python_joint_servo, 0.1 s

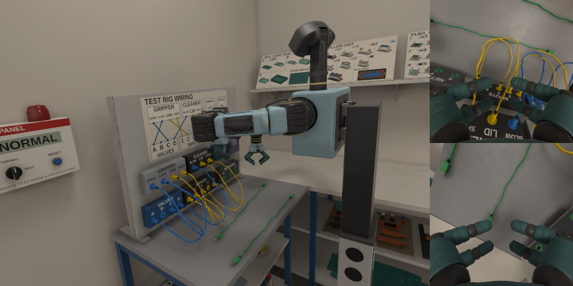R joints 57 50 -73 113 67 -89 25, 418 -178 154, 0 0 -100, 82 57 0, 24, tips 19 -20 110, 19 20 109, -19 20 109, -19 -20 109. L joints 87 34 -88 103 87 -91 -2, 453 92 260, 1 0 -100, -33 94 0, 24, tips 19 20 109, 19 -20 109, -19 -20 109, -19 21 110. Torso joints 862. Base. Camera -185 959 602, 60 -76 -23, -79 -60 -8
right.servo_j([0.988, 0.873, -1.273, 1.973, 1.171, -1.559, 0.435])
right.gripper.move(0.024)
right.move_thumb(0.019, -0.020, 0.110)
right.move_index(0.019, 0.020, 0.109)
right.move_middle(-0.019, 0.020, 0.109)
right.move_ring(-0.019, -0.020, 0.109)
left.servo_j([1.514, 0.596, -1.529, 1.802, 1.519, -1.586, -0.028])
left.gripper.move(0.024)
left.move_thumb(0.019, 0.020, 0.109)
left.move_index(0.019, -0.020, 0.109)
left.move_middle(-0.019, -0.020, 0.109)
left.move_ring(-0.019, 0.021, 0.110)
torso.move(0.862)
base.move(0.000, 0.000, 0.000)

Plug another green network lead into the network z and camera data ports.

right.servo_j([0.917, 0.937, -1.269, 1.967, 1.127, -1.492, 0.587])
right.move_index(0.019, 0.021, 0.109)
left.servo_j([1.506, 0.575, -1.523, 1.834, 1.516, -1.592, 0.232])
